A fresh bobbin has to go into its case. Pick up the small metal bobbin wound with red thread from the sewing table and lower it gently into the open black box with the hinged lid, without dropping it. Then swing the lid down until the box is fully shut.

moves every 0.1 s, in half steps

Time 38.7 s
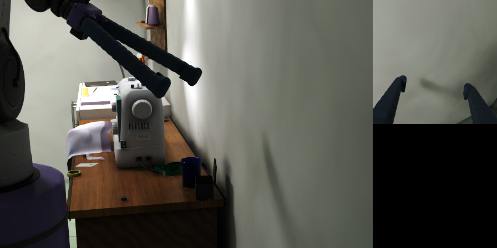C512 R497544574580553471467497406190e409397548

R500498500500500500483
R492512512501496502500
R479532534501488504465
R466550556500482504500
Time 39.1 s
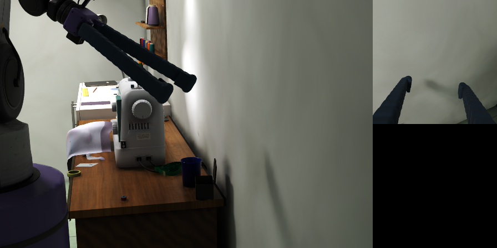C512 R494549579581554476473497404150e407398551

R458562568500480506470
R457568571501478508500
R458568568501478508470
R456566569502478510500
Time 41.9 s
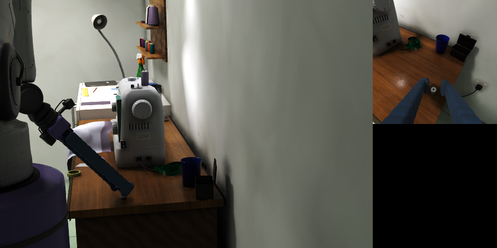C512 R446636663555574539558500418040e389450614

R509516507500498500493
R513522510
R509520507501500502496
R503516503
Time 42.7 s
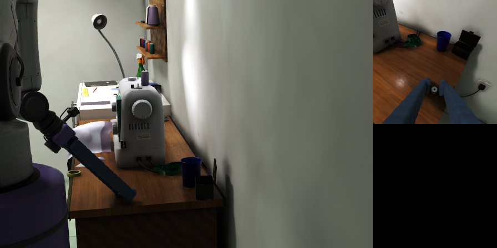C512 R448642666554574540558501419027e392456619

hold
R501502497
hold
hold
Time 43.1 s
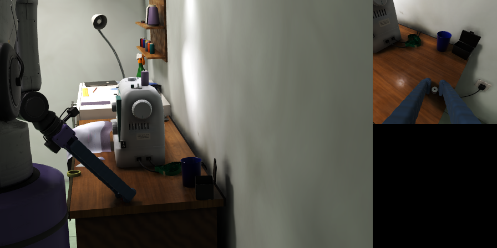C512 R448642666555574540558501419026e391456619

hold
hold
hold
hold
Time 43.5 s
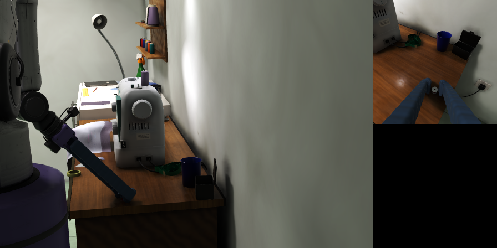C512 R448642666554574540558501419026e391456619

hold
hold
hold
hold
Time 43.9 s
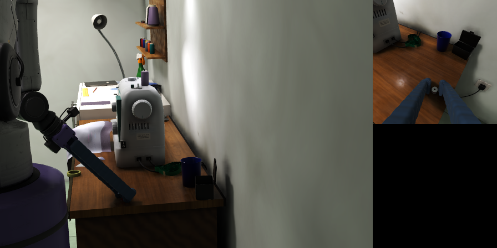C512 R448642666554574540558501419026e391456619

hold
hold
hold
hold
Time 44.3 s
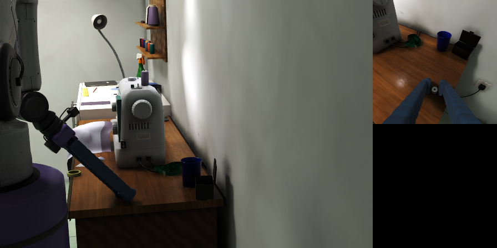C512 R448642666554574540558501419026e391456619

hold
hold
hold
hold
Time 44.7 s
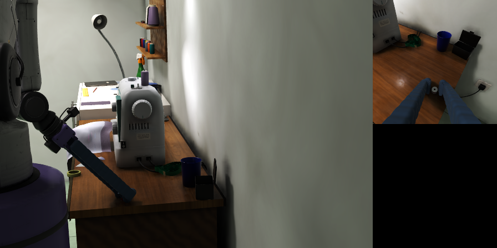C512 R448642666554574540558501419026e391456619

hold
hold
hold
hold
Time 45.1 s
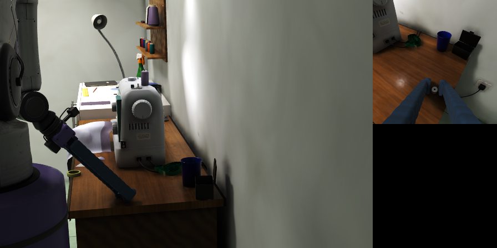C512 R448642666554574540558501419026e391456619

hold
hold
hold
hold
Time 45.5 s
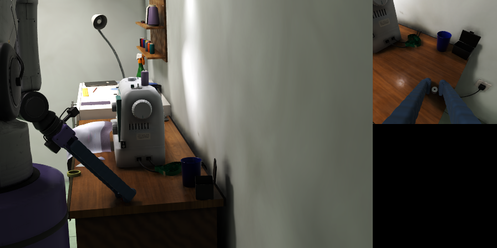C512 R448642666555574540558501419026e391456619

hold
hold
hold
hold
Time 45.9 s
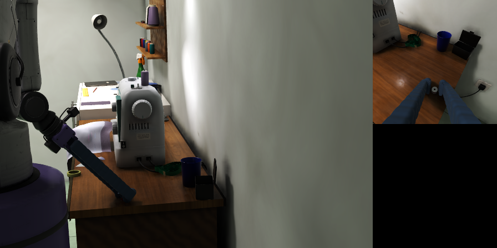C512 R448642666555574540558501419026e391456619

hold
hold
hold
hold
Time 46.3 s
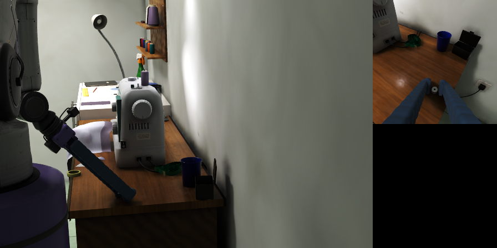C512 R448642666555574540558501419026e391456619

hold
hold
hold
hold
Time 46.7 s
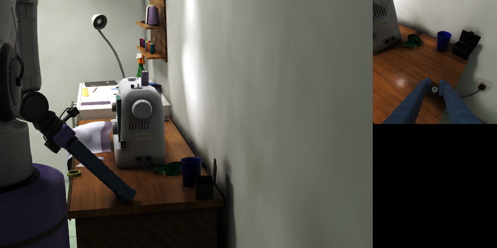C512 R448642666555574540558501419026e391456619

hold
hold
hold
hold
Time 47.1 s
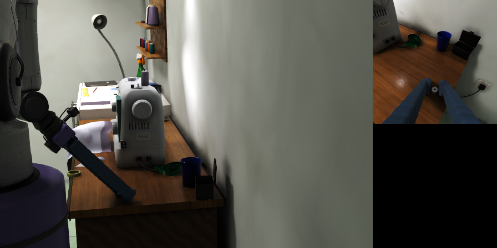C512 R448642666555574540558501419026e391456619

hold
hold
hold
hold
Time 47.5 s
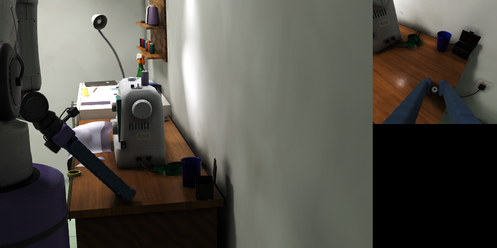C512 R448642666555574540558501419026e391456619

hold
R501500497500500500490
hold
hold
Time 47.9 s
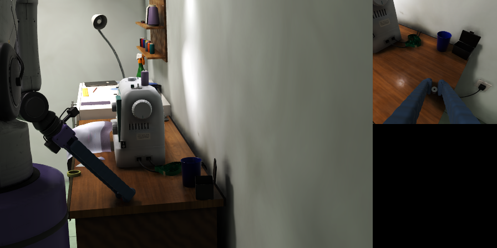C512 R448642666554574540558501419019e391456619

hold
hold
R501502497500500500496
hold
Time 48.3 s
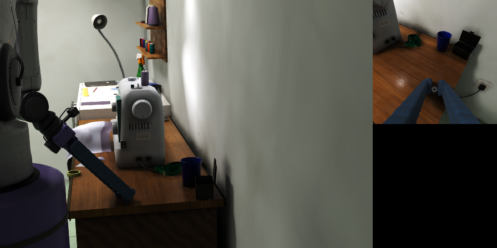C512 R448642666554574540559501419019e391456619

hold
R506480498498504501500
R515458500498508501500
R536436503498514501500
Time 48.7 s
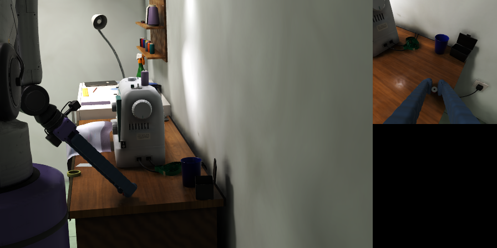C512 R451636666556574537555500417019e393452616

R559430507499522503500
R581448509499528503500
R598468513499530503500
R605482515500530500500
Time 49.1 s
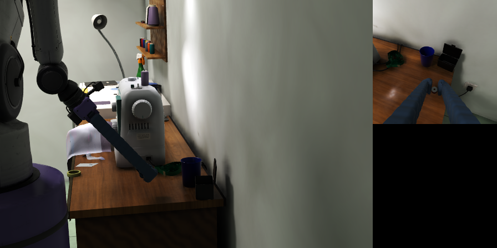C512 R470626668560577524536500407019e405443610

R606484512500530500500
R606484512501528502500
R608486512501528502500
R608492512500528500500
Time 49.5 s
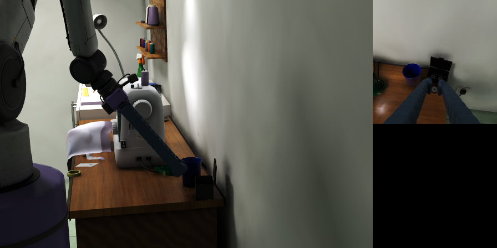C512 R493624671561579509514500401019e420445611

R599502511500526500500
R579510505502520499500
R558514501502512499500
R529506497
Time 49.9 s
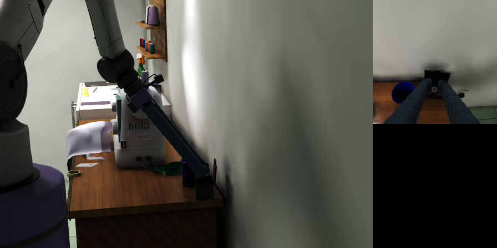C512 R509627672561580500501499400019e432453614

R508498499501500497500
R499496498501500497500
hold
hold
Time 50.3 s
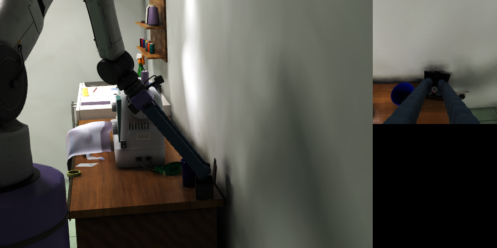C512 R509627672562579500501500400019e432453614

hold
hold
R501494497
hold
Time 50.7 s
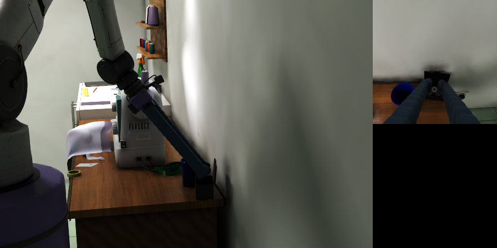C512 R509626672562579500501500400019e432453614

hold
R499496498
hold
hold
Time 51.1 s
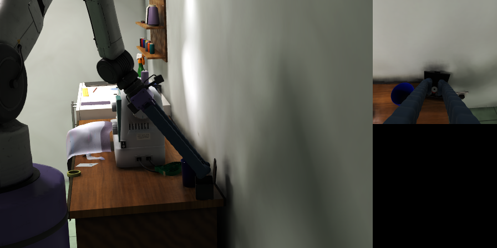C512 R509626672562579500501500400019e432453614

R503510497500502506500
R503522492501502513500
R504526494500500517500
R501526497502500521500
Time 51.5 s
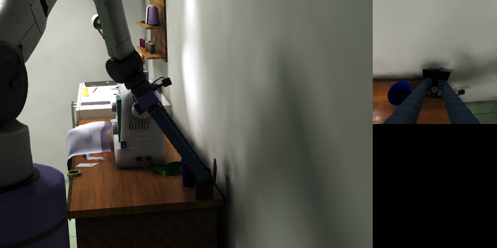C512 R510631671554584500500500400019e436453613

R501526497501500525500
R501524497500500528500
R502518499501500525500
R502514499502500521500
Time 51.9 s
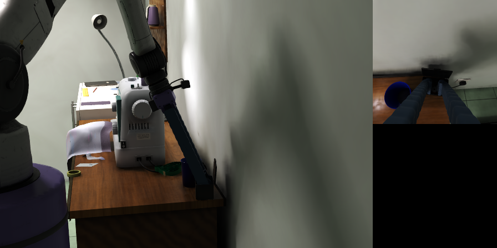C512 R510637671538593499499500400019e447454610

R501510502501498514500
R500504500501498508500
hold
hold
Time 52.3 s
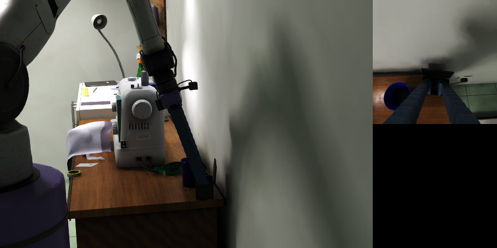C512 R510639671533595500500500400019e451454609

hold
R499496498500500500510
R499498498500500500503
R501498497500500500497
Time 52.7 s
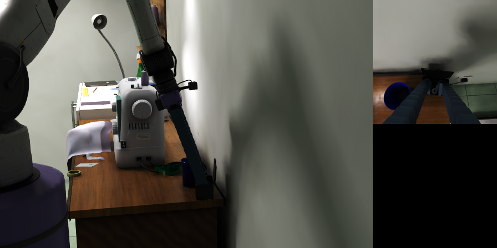C512 R510638671533595500500500400017e451454609

hold
R500496500
R500496500
R499492498500502496500
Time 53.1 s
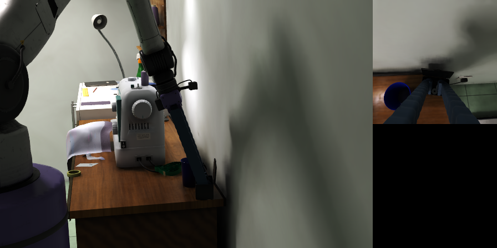C512 R510638671533594500500500400016e451454609

R500484496500502489500
R499472496500500478500
R499466496498500468500
R497452499499500464500
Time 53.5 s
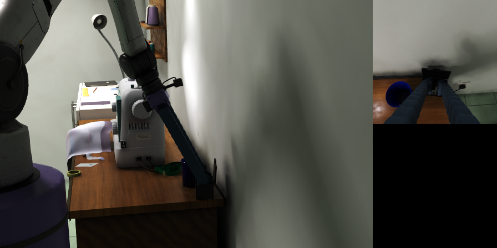C512 R510633671549587500499500400016e442453611

R498436501500500461500
R501422491500500461500
R503418481500500461500
R515428468498502462500
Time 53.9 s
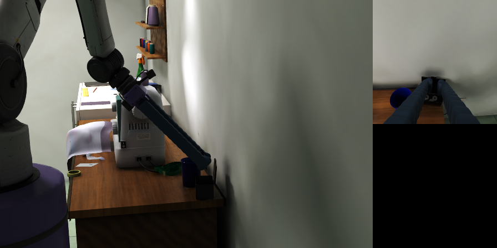C512 R510616669571570501500501400016e427450613

R533446453498502462500
R545470450498502467500
R551490454499502475500
R544504464499502486500
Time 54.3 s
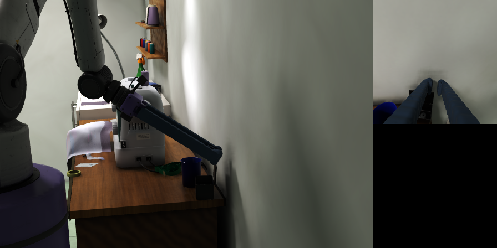C512 R520611659584554500500501400016e424454616

R530512473
R518510485499500496500
R508504493499500498500
hold
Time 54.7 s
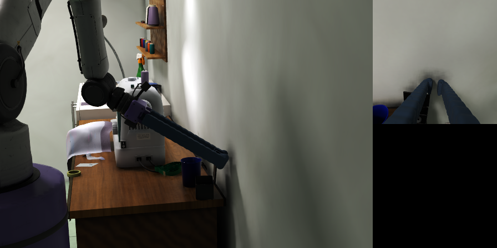C512 R523613657585553500500500400016e427457618

hold
R499498498
hold
R499500498
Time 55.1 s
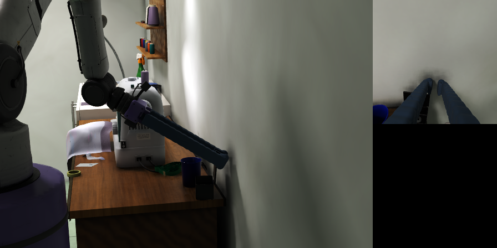C512 R523614657585553500500500400016e427457618

R497506499
R494514500501502502512
R486512503500502506500
R475512508501500513500
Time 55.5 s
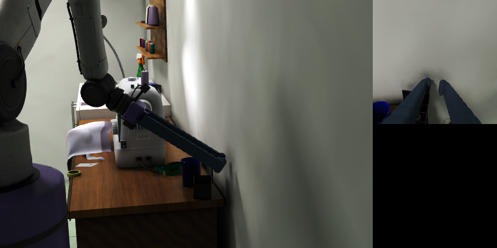C512 R521616658583555499499500400028e426458619

R472510515500500515500
R466512524501500519500
R465518531501500519500
R466520535501500519500
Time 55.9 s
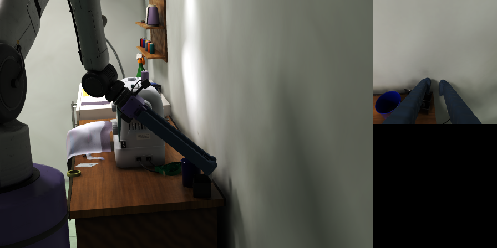C512 R513620663576565499499500400028e426455617

R469522536500500517500
R476522533501500513500
R482522526
R488518518
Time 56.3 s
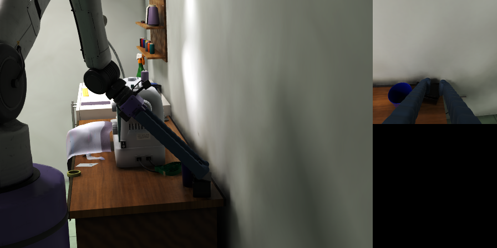C512 R508626670571571499498500400028e425457618

R494516511
R500514504
R503516501
R504522500
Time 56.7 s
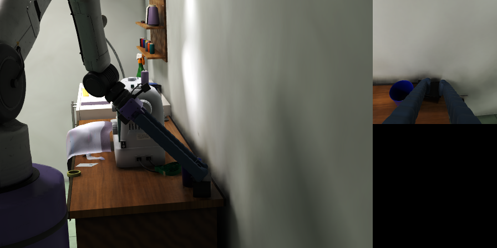C512 R508628671571571499498500400028e425460620

R504522500
hold
hold
R502506499
R498490501500498500504
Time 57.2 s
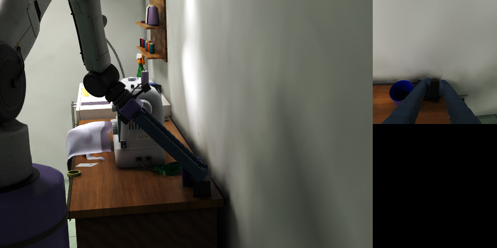C512 R508628671571571499498500400028e425460620

R491464499
R482436498500500500530
R467418498
R452414499500500500540
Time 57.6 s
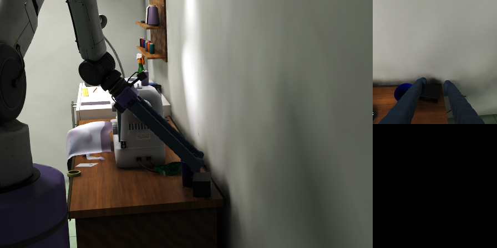C512 R504617672570571500499500400060e422451615

R444418498500502500540
R445428498500502500540
R459448499497502499540
R470464499497500499540
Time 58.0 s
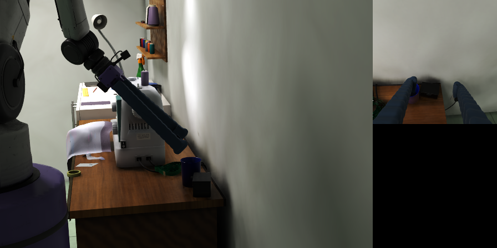C512 R492602672571571500499501400135e413441608

R485480500500500500540
R497492497500502500534
hold
hold
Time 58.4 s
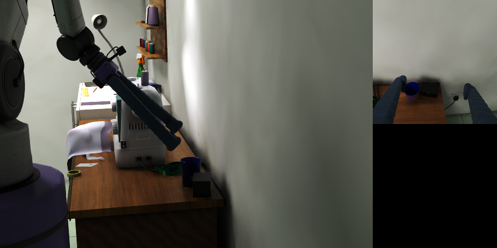C512 R490600672571571499499500400190e412439607

hold
hold
hold
hold
hold
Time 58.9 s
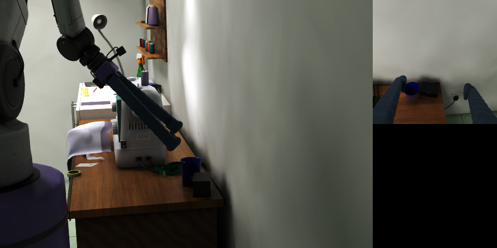C512 R490600672571571499499500400190e412440607

hold
hold
hold
hold
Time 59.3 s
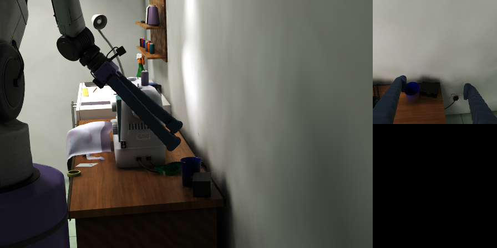C512 R490600672571571499499500400190e412440607

hold
hold
hold
hold
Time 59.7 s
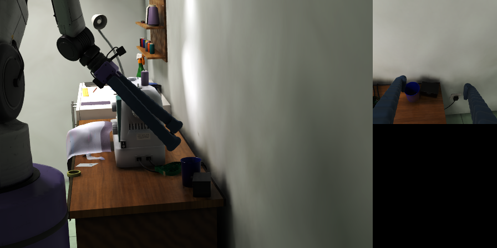C512 R490600672571571499499500400190e412440607

done
